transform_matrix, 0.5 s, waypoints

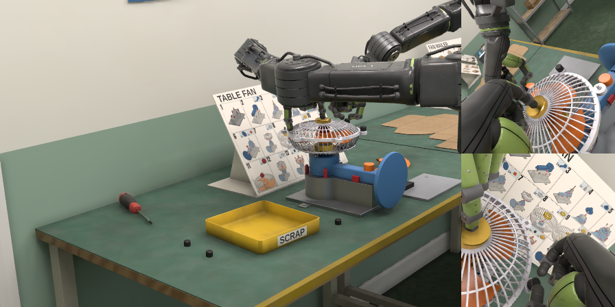R 511 -102 185, -1 -1 -100, 100 -2 -1, 4, tips 18 33 104, 18 61 107, 6 44 72, -10 41 64, -21 39 57. L 531 49 215, -6 -18 -98, 37 91 -19, 55, tips 15 1 124, 15 -94 125, 6 -44 74, -10 -41 66, -21 -39 59. Base. Camera -454 1348 557, 67 -70 -25, -73 -68 -5
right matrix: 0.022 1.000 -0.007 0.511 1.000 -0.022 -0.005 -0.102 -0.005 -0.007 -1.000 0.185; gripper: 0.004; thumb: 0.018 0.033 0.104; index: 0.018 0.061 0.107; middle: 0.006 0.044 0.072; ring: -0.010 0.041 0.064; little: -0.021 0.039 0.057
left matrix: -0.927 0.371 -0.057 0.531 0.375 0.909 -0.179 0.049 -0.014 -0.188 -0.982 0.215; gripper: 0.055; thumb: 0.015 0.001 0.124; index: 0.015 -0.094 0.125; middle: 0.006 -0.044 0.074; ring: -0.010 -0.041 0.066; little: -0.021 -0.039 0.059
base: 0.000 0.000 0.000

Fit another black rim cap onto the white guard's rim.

right matrix: -0.081 0.997 -0.006 0.519 0.997 0.081 -0.009 -0.123 -0.008 -0.007 -1.000 0.192; gripper: 0.023; thumb: 0.017 0.021 0.106; index: 0.017 0.072 0.108; middle: 0.007 0.043 0.074; ring: -0.010 0.041 0.066; little: -0.021 0.039 0.060
left matrix: -0.927 0.372 -0.047 0.532 0.375 0.917 -0.137 0.053 -0.008 -0.144 -0.989 0.202; gripper: 0.040; index: 0.016 -0.078 0.126
